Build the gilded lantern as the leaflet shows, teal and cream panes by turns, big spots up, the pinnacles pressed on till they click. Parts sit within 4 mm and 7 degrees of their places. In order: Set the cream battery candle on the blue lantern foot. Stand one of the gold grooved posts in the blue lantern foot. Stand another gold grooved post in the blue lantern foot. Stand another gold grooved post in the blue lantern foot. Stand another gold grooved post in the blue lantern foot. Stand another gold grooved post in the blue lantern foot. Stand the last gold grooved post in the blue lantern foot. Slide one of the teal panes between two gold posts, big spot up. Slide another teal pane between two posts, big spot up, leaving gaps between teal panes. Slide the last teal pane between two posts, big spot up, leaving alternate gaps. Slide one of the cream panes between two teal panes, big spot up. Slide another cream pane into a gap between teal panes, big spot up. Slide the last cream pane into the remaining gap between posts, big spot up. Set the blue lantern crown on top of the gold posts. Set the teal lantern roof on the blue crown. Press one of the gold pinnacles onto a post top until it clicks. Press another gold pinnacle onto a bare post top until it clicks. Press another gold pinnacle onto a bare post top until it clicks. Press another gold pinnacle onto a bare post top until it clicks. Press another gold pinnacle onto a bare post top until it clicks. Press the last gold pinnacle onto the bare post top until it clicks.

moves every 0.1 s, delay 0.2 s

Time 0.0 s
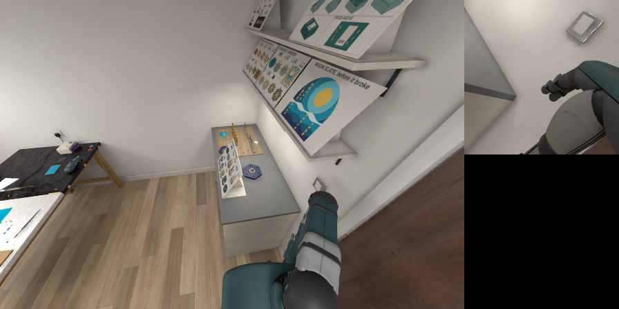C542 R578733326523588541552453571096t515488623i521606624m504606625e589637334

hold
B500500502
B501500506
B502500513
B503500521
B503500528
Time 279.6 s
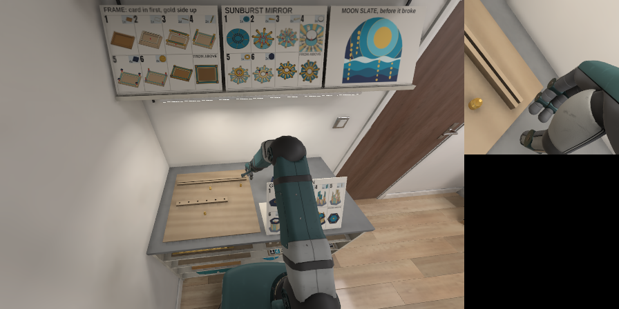C542 R525696415512599490475513596022t515528625i524564625m506565626e534574337

R488504498
R496501499
hold
hold
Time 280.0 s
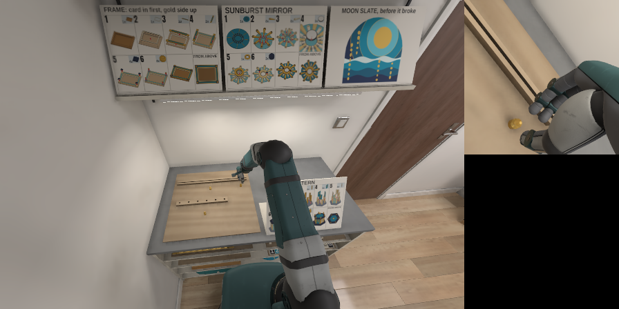C542 R516700413510598482475520595022t515528625i524564625m506565626e531577338

R499503501500500500500
R499508501
R500516500
R500520500
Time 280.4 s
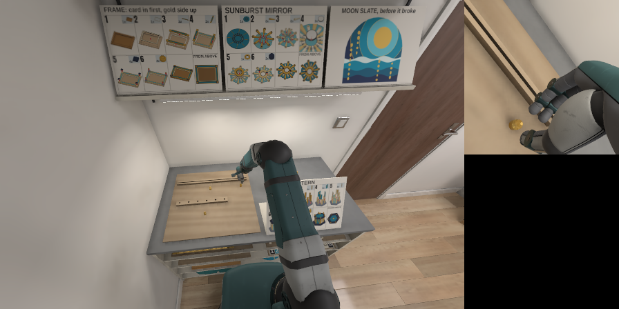C542 R515701413510598482475520595022t515528625i524564625m506565626e531578339

R500521500
R500518500t500506500i500495500m500494500
R500513500
R500507500t500506500i500495500m500494500
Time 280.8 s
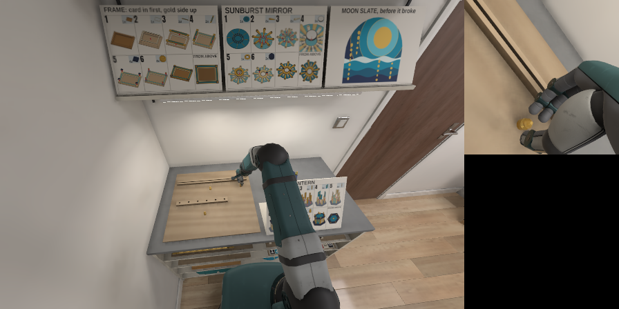C542 R515709413510598482475520595021t515529625i524564625m506565626e530584341

R500503500t500503499i500499499m500498499
Rt500506498i500497499m500497498
Rt500502499i500499500m500498499
Rt500505499i500497500m500497499
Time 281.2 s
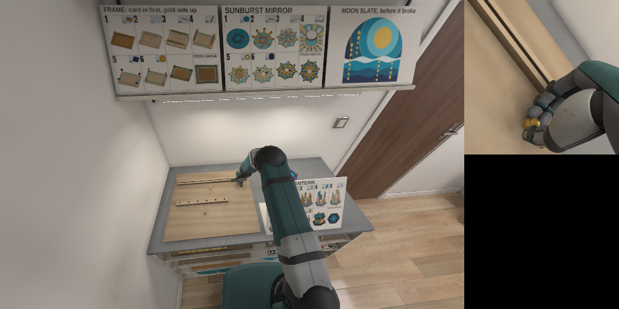C542 R515712413510598482475520595009t516535624i524559625m506559625e530585342

hold
hold
Rm500497499
Rt500504499m500496499
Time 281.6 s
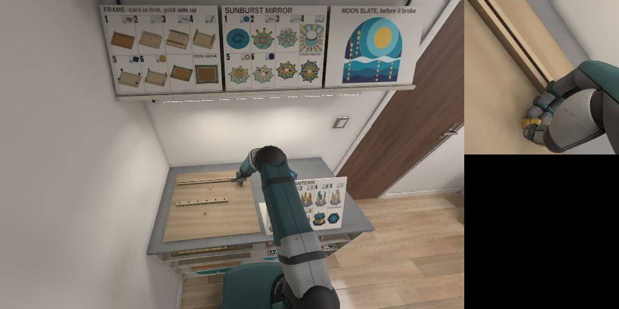C542 R515712413510598482475520595007t516537624i524558625m507558625e530585342

hold
Rt500505499
Ri499498499
R501497499
